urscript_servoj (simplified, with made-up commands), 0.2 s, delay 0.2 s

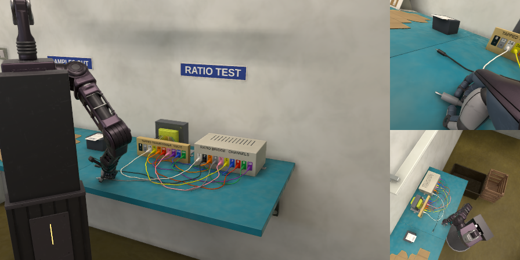R joints -53 19 4 108 -9 -13 72, 186 -250 -3, 26 35 -90, 81 -58 1, 9, tips 15 24 90, 15 55 91, 6 37 62, -8 34 55, -18 33 50. Torso joints 808. Base. Camera -1385 -18 724, 87 -40 -30, -42 -91 0
servoj([-0.9220, 0.3378, 0.0686, 1.8908, -0.1625, -0.2303, 1.2499])
rq_move(227)
set_thumb([0.015, 0.024, 0.090])
set_index([0.015, 0.055, 0.091])
set_middle([0.006, 0.037, 0.062])
set_ring([-0.008, 0.034, 0.055])
set_little([-0.018, 0.033, 0.050])
set_torso([0.808])
set_base([0.000, 0.000, 0.0000])

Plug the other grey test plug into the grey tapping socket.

servoj([-0.9163, 0.3338, 0.0672, 1.8819, -0.1646, -0.2275, 1.2487])
rq_move(250)
set_thumb([0.015, 0.028, 0.091])
set_index([0.015, 0.047, 0.092])
set_little([-0.017, 0.033, 0.049])
